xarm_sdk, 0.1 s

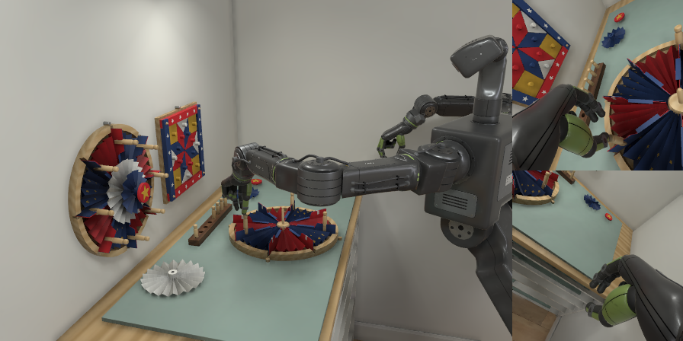R 419 -222 1007, 1 0 -100, 87 50 1, 22, tips 15 28 124, 24 66 126, 6 65 125, -10 40 66, -21 39 60. L 531 416 971, 2 1 -100, -94 35 -1, 24, tips 15 -27 124, 24 -67 125, 7 -66 125, -10 -40 65, -21 -40 59. Base. Camera -429 1214 1511, 71 -63 -32, -68 -74 -3
right.set_servo_cartesian([419.0, -222.3, 1006.8, 179.5, 0.6, 119.9])
right.set_gripper_position(196)
right.move_thumb(14.6, 28.3, 124.4)
right.move_index(23.9, 65.6, 125.8)
right.move_middle(6.2, 65.4, 125.3)
right.move_ring(-10.0, 40.1, 65.9)
right.move_little(-21.5, 38.7, 59.6)
left.set_servo_cartesian([530.6, 416.1, 971.5, -179.4, 0.9, -110.4])
left.set_gripper_position(213)
left.move_thumb(14.8, -27.5, 124.0)
left.move_index(23.9, -66.6, 125.5)
left.move_middle(6.7, -66.4, 125.4)
left.move_ring(-10.0, -40.4, 65.4)
left.move_little(-21.2, -39.6, 59.2)
base.move(0.0, 0.0, 0.0)

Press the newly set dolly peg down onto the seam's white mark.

right.set_servo_cartesian([419.5, -222.9, 1006.3, 179.5, 0.6, 119.9])
right.set_gripper_position(199)
right.move_thumb(14.8, 27.8, 124.4)
right.move_index(23.8, 65.7, 125.8)
right.move_middle(6.2, 65.0, 125.2)
right.move_ring(-10.0, 40.2, 65.9)
right.move_little(-21.2, 38.7, 59.6)
left.set_servo_cartesian([530.1, 416.6, 961.7, -179.7, 0.8, -110.4])
left.set_gripper_position(221)
left.move_thumb(14.9, -26.6, 124.2)
left.move_middle(6.7, -66.3, 125.4)
left.move_ring(-10.0, -40.7, 65.1)
left.move_little(-20.8, -39.6, 59.3)
base.move(0.0, -0.1, 0.0)
